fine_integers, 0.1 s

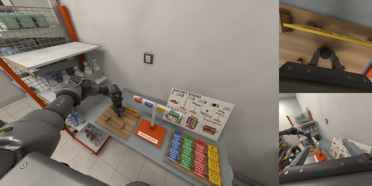R 428 -405 447, 61 79 -7, 79 -61 -3, 110. L 577 353 28, 0 0 -100, -18 -98 0, 33. Base. Head 17 40. Camera 131 25 734, 73 23 -64, 30 -95 0
42764,-40451,44690,-17437,-8315,-16055,11000,57666,35283,2814,-31281,2816,-18,3294,0,0,0,3041,6995

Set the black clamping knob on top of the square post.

42797,-40424,44693,-17439,-8315,-16053,11000,57658,35278,3187,-31293,2743,-13,24,11,2,-4,3041,6995
